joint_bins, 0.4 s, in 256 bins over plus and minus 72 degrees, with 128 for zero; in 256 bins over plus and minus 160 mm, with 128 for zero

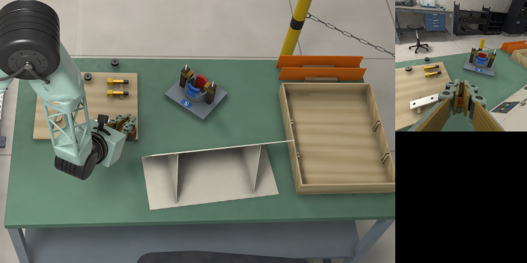R joints 24 45 133 122 55 2, 775 -78 153, 70 45 -55, 54 -84 0, 7. Torso joints 155. Base. Camera 249 -1007 1740, 37 42 -83, 84 -53 10

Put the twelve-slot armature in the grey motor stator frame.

122 128 111 119 121 146 0 128 128 128 128
